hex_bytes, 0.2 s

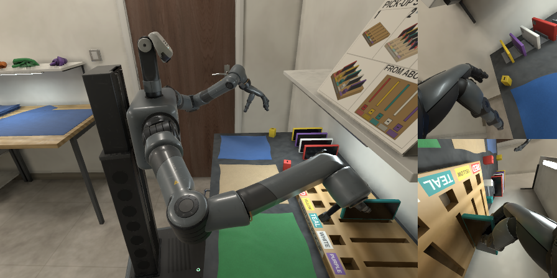R 424 491 509, 71 70 -3, 5 -1 100, 6, tips 17 34 123, 24 57 125, 6 56 124, -14 43 56. L 235 427 1186, 0 100 0, -99 0 -15, 96, tips 17 13 122, 29 -106 123, 6 -107 125, -18 -107 121. Base. Camera 1379, -2 45 89, 100 5 0

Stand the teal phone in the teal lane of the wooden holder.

8087F6806800800800FFF800800800800800800800800800800800800800800800800800800000800800800800800800800800800800800800800800800
